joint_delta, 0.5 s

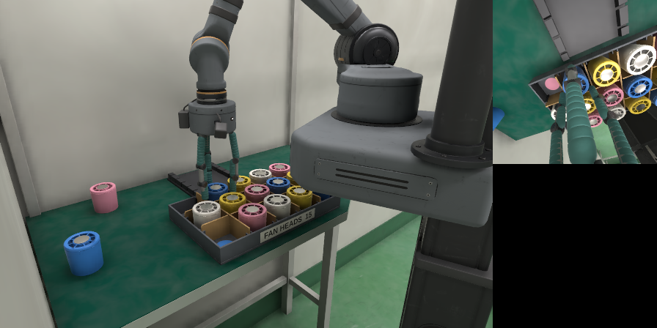R joints 68 -106 38 119 -6 26 32, 379 60 64, 0 1 -100, -2 -100 -1, 64. Torso joints 780. Base. Camera -38 618 389, 48 -80 -36, -86 -51 -1

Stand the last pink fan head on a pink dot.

R488512460501488544490501
